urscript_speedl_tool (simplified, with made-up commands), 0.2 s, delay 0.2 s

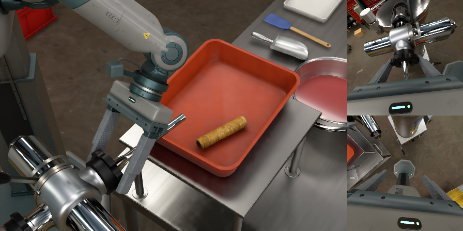R -518 577 723, 0 100 0, -99 0 -11, 128. L -139 798 536, -44 70 -57, -67 17 72, 89. Camera 944, -1 76 65, 100 2 0

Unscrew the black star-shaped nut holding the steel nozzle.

right: speedl(in_tool([0.000, 0.000, 0.000, 0.00, 0.00, 0.00]), a=5)
right: rq_move(0)
left: speedl(in_tool([0.000, 0.004, -0.001, -0.53, 0.00, -0.53]), a=5)
left: rq_move(99)
